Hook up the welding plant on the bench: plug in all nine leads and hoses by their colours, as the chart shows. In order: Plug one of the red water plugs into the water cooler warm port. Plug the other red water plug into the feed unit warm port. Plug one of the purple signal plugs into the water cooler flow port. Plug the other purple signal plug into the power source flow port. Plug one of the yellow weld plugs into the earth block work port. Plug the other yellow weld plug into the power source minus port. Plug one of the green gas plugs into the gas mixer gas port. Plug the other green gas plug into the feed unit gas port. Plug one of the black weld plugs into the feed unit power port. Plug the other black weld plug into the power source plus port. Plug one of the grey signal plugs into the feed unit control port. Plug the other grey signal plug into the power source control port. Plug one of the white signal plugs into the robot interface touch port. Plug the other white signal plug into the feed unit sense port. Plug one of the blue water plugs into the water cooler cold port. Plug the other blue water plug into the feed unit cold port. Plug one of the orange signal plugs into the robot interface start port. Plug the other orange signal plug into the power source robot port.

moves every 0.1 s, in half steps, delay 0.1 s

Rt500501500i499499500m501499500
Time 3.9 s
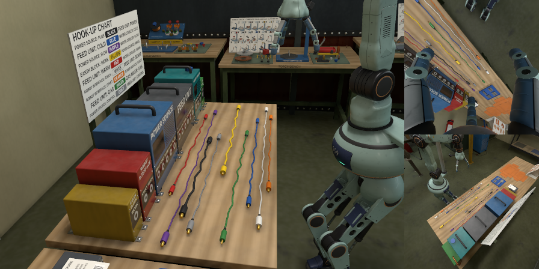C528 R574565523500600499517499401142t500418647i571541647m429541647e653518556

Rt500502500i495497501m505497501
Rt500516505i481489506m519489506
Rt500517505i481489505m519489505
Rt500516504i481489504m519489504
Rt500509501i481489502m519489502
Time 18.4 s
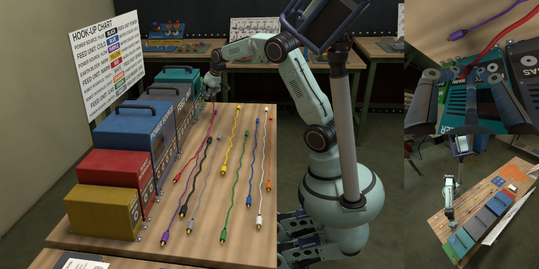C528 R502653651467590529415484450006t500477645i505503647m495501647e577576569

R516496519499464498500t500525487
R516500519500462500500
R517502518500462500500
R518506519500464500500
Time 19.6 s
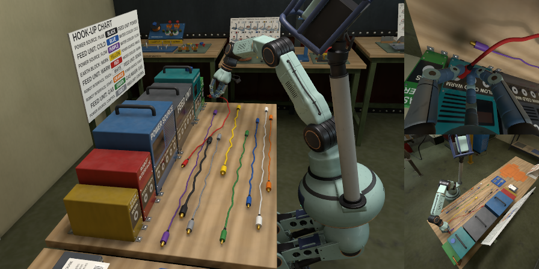C528 R511657663457590497475485404006t500477645i504503647m495501647e576586588

R476528507
R483518503
hold
hold
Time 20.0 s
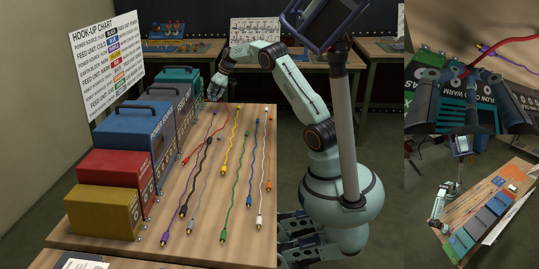C528 R507663665458590494483485403006t500477645i504502647m495501647e573591593

hold
hold
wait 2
R489496504500496500500
R479492508500490500500
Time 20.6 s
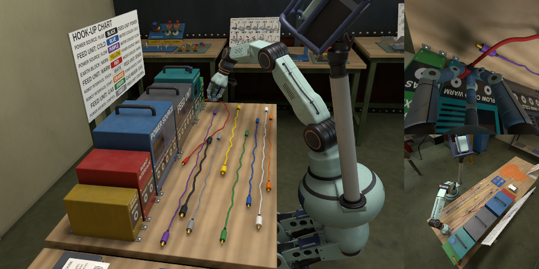C528 R506663665457590493483485403006t500477645i504502647m495501647e573592594

R476494507
R480498505500496500500
R485498502
R488500503
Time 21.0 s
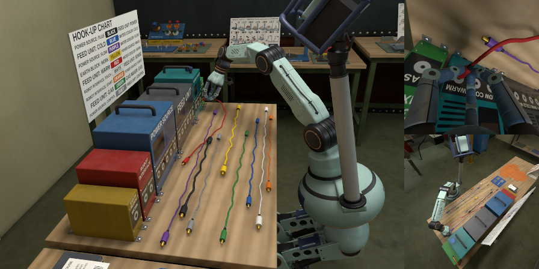C528 R502662666458590492487485402006t500477645i504502647m495501647e571596597

R494500501
Rt500523488i467481468m534482468
Rt500519491i470483474m530484474
Rt500515494i475486480m526487480
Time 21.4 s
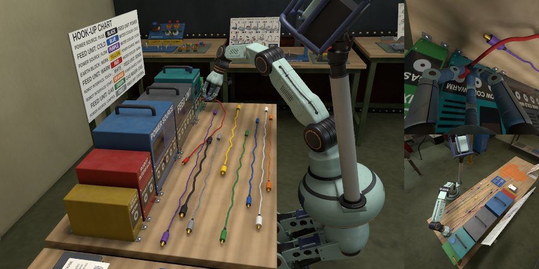C528 R501662666458590491487485402006t500478645i505502647m495501647e571597597

R498500501t500511496i479488485m521489485
R494500501t500507498i484491490m516492490
R488500503t500503499i489495494m511496494
R483500503t500503499i490495494m510496495
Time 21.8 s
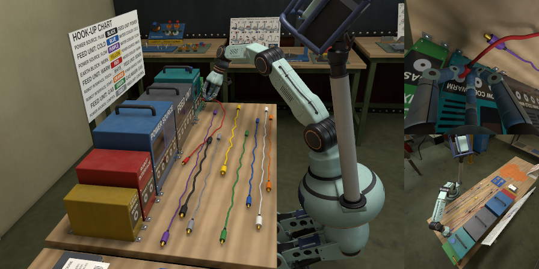C528 R500662667458590492487485402005t500479645i506500647m495499647e571597597

R486500504t500500501m510500495
R488500503t500501500i489498494m511499494
R488500503t500500502i498504500m502504500
Rt500501502
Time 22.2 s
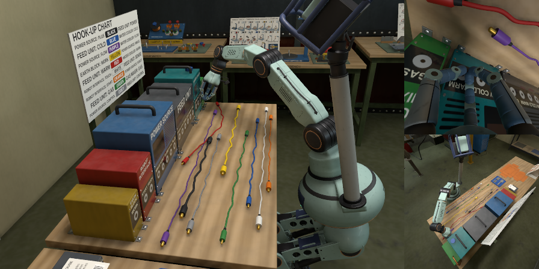C528 R497662667458590491487485402005t500481645i506498647m494498647e569599599

R497500499t500501502
Rt500504501i497501499
Rt500505500
Rt500506500
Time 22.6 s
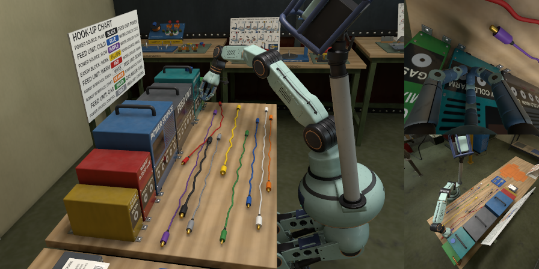C528 R496662667458590492487485402004t500484647i506502648m494501648e569600599

Rt500506500
Rt500501500i501502499m499503499
Rt500488499i502503499m498503499
Rt500489499
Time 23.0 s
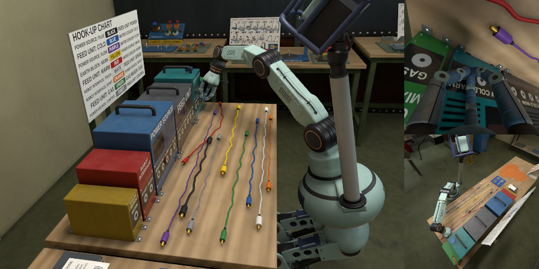C528 R497662667458590491487485402004t500485647i508504648m493503647e569600599

Rt500486500i501501499m497504499
Rt500487500m495505499
Rm493505500
Rt500494500m491504501
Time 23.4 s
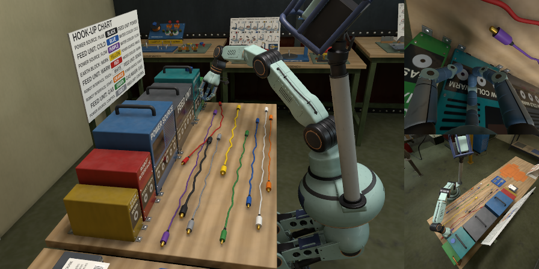C528 R497662667458590491488485402017t500470646i509505647m494506645e569600599

Rm489502503
Rm489499505
Rm492494504
Rm495491502
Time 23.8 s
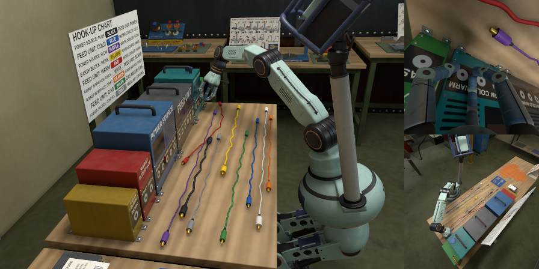C528 R497662667457590491488485402022t500467646i509505647m490508647e569600599

Rm496489501
Rm497490500
Rm498494500
R499500503499506498500m498501500
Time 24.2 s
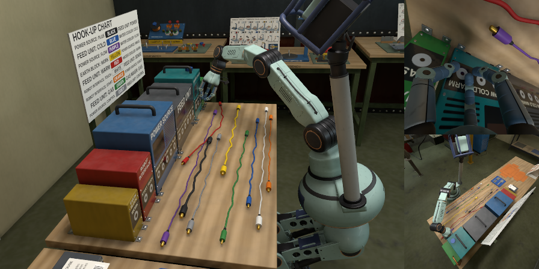C528 R497662667457590491488485402019t500466646i509505647m491498647e569600599

R503496505499512498500m498509500
R510490508500520500500m498515500
R512486509500526500500m499517499
R514484512502532499500m499509500
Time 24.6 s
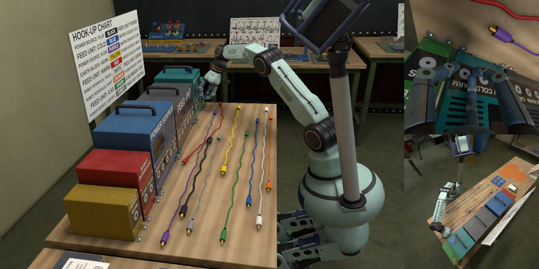C528 R498660669457590497474485405022t500466646i509505647m491511646e570596596

R517484513502536499500m500497500
R518484515500536500500m500492501
R518486515500534500500m501492500
R518488515499536498500m501495500
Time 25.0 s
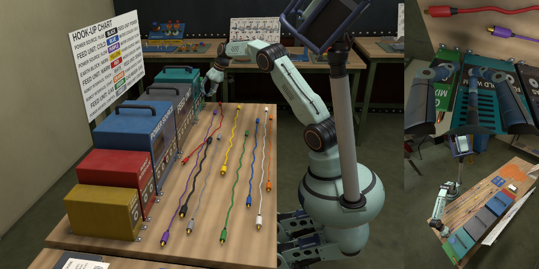C528 R502657672457590508452485413022t500466646i509505647m490509647e572592593

R518490515499536498500
R516492516500536500500
R516496516502534499500
R518500515502534499500
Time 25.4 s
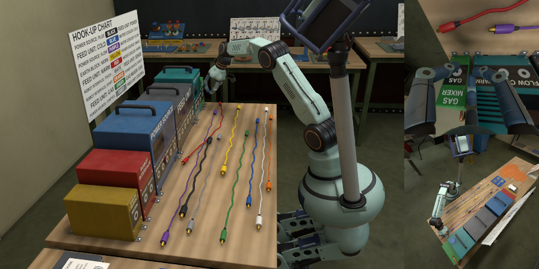C528 R506655676461590518431485430020t500466646i509505647m491505647e573589590

R517502513500536500500
R516506516500536500500
R517508518500536500500
R517512518500536500500
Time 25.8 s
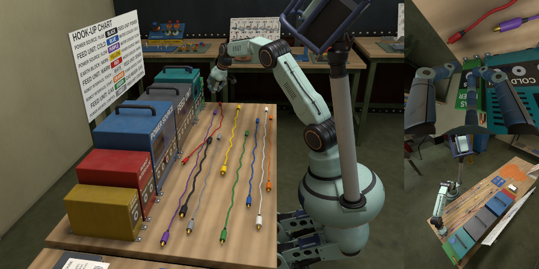C528 R510656680469591529413485454020t500466646i509505647m491505647e573587588

R516514516500534500500
R516516516502534499500
R518516515502534499500
R516522516500534500500
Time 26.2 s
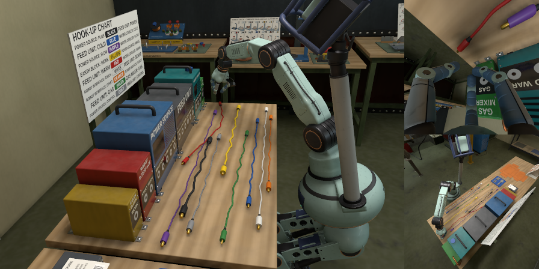C528 R514659684478590536404485478020t500466646i509505647m491505647e573588588

R515530514500530500500
R511538510500520500500
R505540504
R501530502
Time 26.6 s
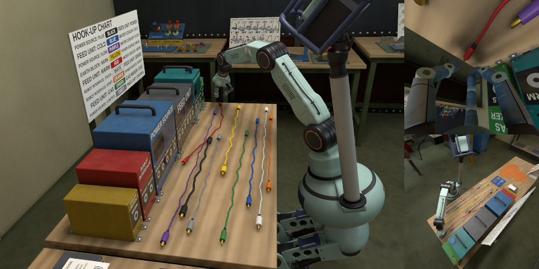C528 R517667686483591539401485493020t500466646i509505647m491505647e571590590

hold
hold
hold
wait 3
R497514490500502496500
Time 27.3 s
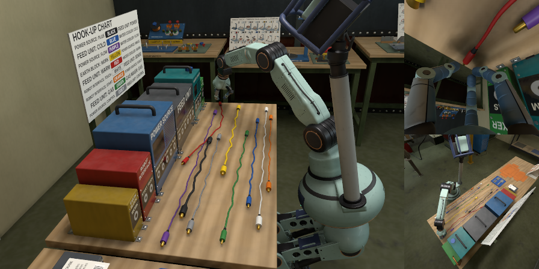C528 R517669686483591539401485493020t500466646i509505647m491505647e571590590

R494528485500502493500
R493534488
R497534495502500499500
R499528498502500499500
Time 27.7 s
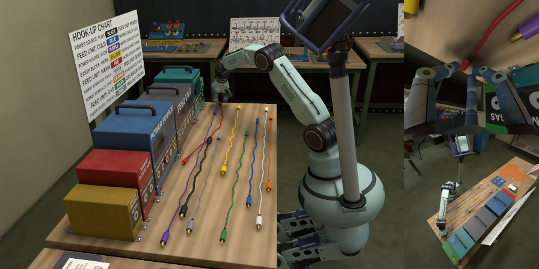C528 R516675684487591539401488494020t500466646i509505647m491505647e569592590

R500520500
R500510500
hold
hold
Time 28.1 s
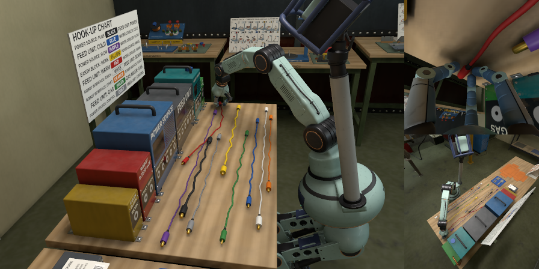C528 R516678684487591540401489494019t500467646i509505647m491505647e568592590

Rt500504500i496498500m504498500
R500502500
Ri496497500m505497500
R498502501t500504500
Rt500504500i497499499
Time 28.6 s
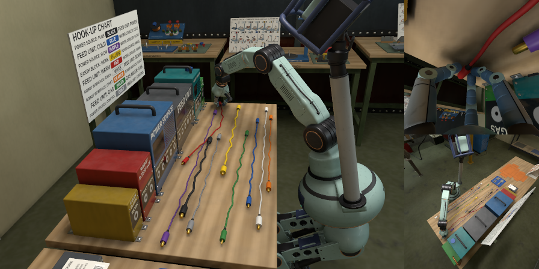C528 R516678684487591540401489494014t500470646i507503648m493503648e568592590

Rt500504501
Rt500504499i491496495m509496495
R500500500t500515494i478488484m523488484
R500482500t500525487i467482470m533482470
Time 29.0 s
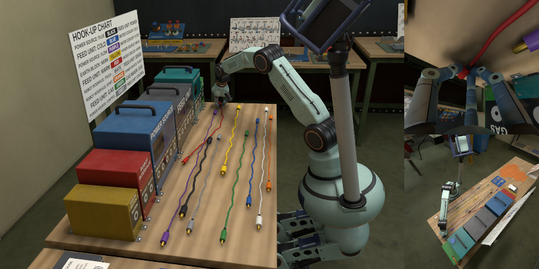C528 R516678684487591540401489494009t500474646i506502647m495501647e568592590

R500458500t500525487i467482469m533482469
R500440496500492500500t500519491i472486478m527486478
R498436489500480500500
R498448485498472501500
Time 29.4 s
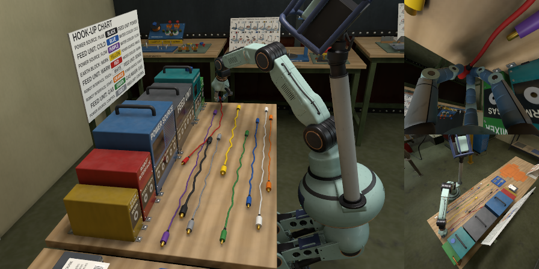C528 R516667683484591539402489487007t500475645i506501647m496501647e571589587

R497462483498466501500
R496472481500464500500
R497472479500464500500
R498474480498464501500
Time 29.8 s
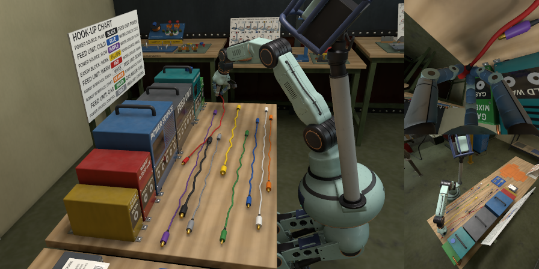C528 R515659678474591533409488461007t500475645i506501647m496501647e574585584

R497478483498464501500
R497484483498462501500
R499486482498462501500
R499488482500464500500
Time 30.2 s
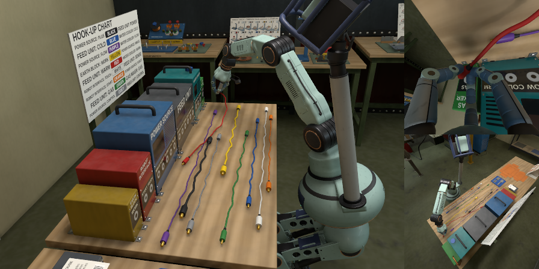C528 R514655674465591524423487437007t500475645i506501647m496501647e576583584

R497492483500464500500
R497498483498462501500
R500504484498462501500
R500506484498464501500
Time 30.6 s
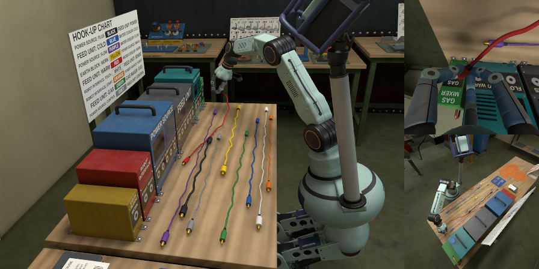C528 R513654670460590514441487420007t500475645i506501647m495501647e577583585

R497508483497464499500
R497512483499462498500
R496512486500464500500
R491518489498468501500
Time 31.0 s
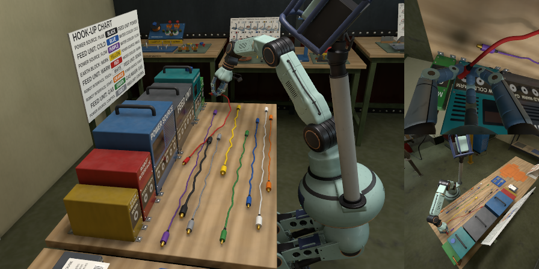C528 R512656666458591501469486406007t500475645i505501647m495501647e577586588

R483526491498472501500
R475528496498484501500
R472528503500494500500
R483518503
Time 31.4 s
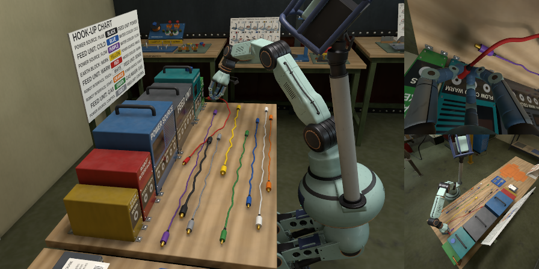C528 R508661665458590494482485403007t500475645i505501647m495501647e575589592

hold
R500500500
hold
hold
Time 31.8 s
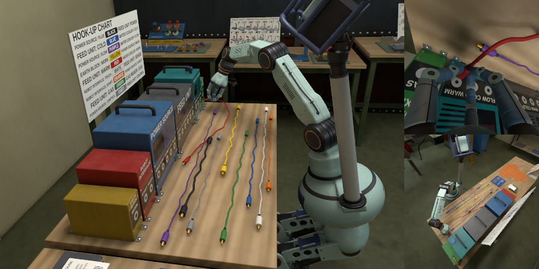C528 R507663665458590495482486403007t500475645i505501647m495501647e573591593

hold
hold
R489496502501496502500
R477494504499494503500
R477496504
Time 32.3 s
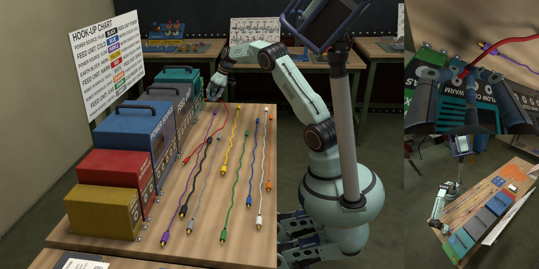C528 R505662665457590494484486402007t500475645i505501647m495501647e573592593

R481500504500498500500
R485500502
R489500502
hold
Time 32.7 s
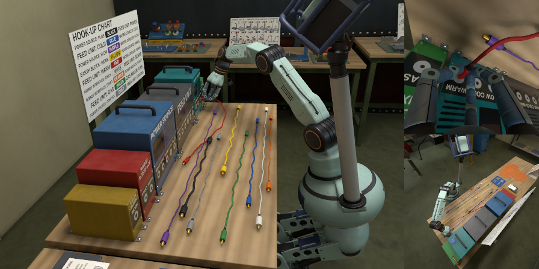C528 R501662666457590493485485402007t500475645i506501647m496501647e571595596

Rt500521490i469484474m530485474
R498500501t500524488i467482470m533483470
Rt500521490i469484474m530485474
R496500500t500525487i465482468m534482468
R492500502t500527486i464481466m535482466
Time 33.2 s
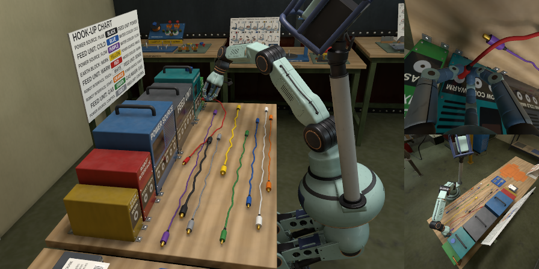C528 R501662666457590493485485402007t500475645i506501647m496500647e571595596

R488500503
R483500503t500526486
R483502503i464481465
R480500502
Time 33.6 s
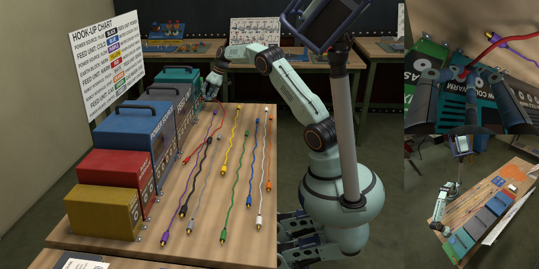C528 R500662667457590493485485402007t500476645i506501647m497501646e570596597

R478500502
hold
Rt500525487
hold
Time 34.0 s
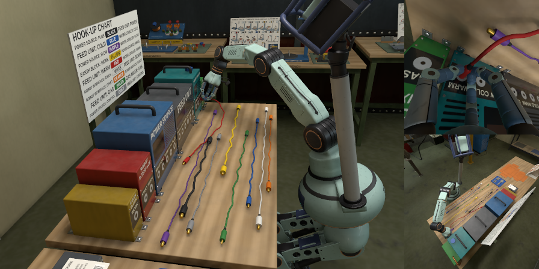C528 R498662667458590493484485402006t500476644i507502647m497501646e569598597

hold
R499502498
R508502498
R508500498
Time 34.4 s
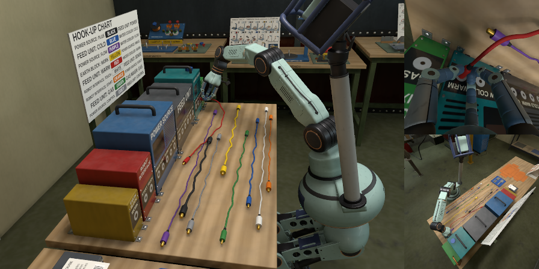C528 R498662667457590494484486402006t500476645i506502647m497501647e570597597

Rt500523489i466482469m532483470
Rt500524488i465481467m533482468
Rt500525487i464481465m535482465
R504500500500500500500
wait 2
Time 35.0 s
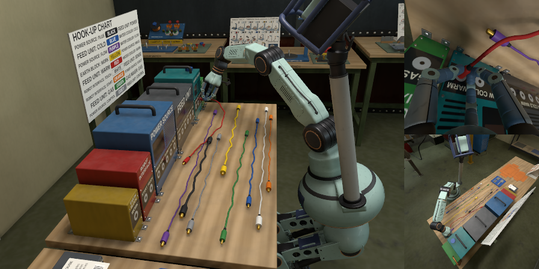C528 R499662666456590494485486402006t500476645i505502647m496501647e570596596

Rt500489500i496499496m504499496
Rt500484500i503503500m495504500
R504500500t500485499
Rt500491500
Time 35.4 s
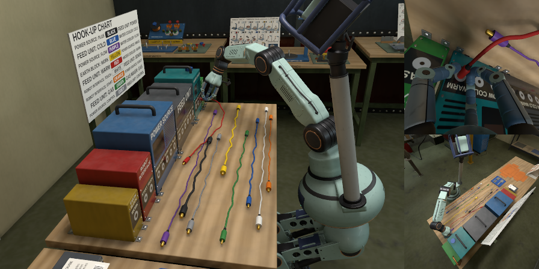C528 R499662666457590493485486402017t500465645i507503647m493502646e570596596

Rt500501501m499502500
Rt500505502
hold
Rt500503501
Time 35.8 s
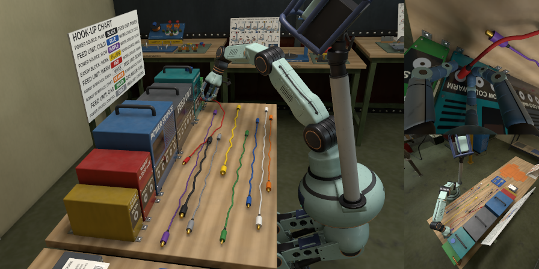C528 R499662666457590493485486402021t500464646i508505647m492505647e570596596

hold
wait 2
R508480498
R518460494
R538446489
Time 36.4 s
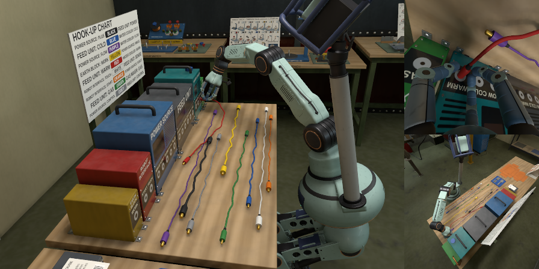C528 R500659666457590493485486402019t500466646i508505647m492505646e572594595

R549444480499504498500
R531454454496514493500
R507472429495526487500
R486486418494530482500
